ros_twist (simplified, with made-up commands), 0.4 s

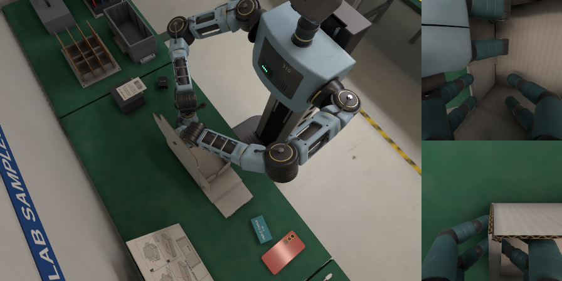R 421 -120 23, 1 0 -100, -7 100 0, 2, tips 19 -6 127, 19 12 128, -19 12 127, -19 -6 127. L 497 -78 77, 10 -46 -88, -2 88 -47, 45, tips 19 28 131, 19 -32 131, -19 -30 131, -19 28 131. Base. Camera 663 366 1102, -24 -32 -91, -83 56 2

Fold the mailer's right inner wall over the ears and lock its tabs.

right_twist: {linear: {x: 0.000, y: 0.000, z: 0.000}, angular: {x: 0.00, y: 0.00, z: 0.00}}
right_gripper: {position: 0.000}
right_thumb: {thumb_x: 0.000, thumb_y: 0.000, thumb_z: 0.000}
right_index: {index_x: 0.000, index_y: 0.000, index_z: 0.000}
right_middle: {middle_x: 0.000, middle_y: 0.000, middle_z: 0.000}
right_ring: {ring_x: 0.000, ring_y: 0.000, ring_z: 0.000}
left_twist: {linear: {x: -0.001, y: 0.002, z: -0.003}, angular: {x: 0.00, y: 0.00, z: 0.00}}
left_gripper: {position: 0.032}
left_thumb: {thumb_x: 0.000, thumb_y: 0.000, thumb_z: 0.000}
left_index: {index_x: 0.000, index_y: 0.010, index_z: 0.001}
left_middle: {middle_x: 0.000, middle_y: 0.004, middle_z: -0.001}
left_ring: {ring_x: 0.000, ring_y: 0.000, ring_z: 0.000}
cmd_vel: {linear: {x: 0.000, y: 0.000}, angular: {z: 0.000}}
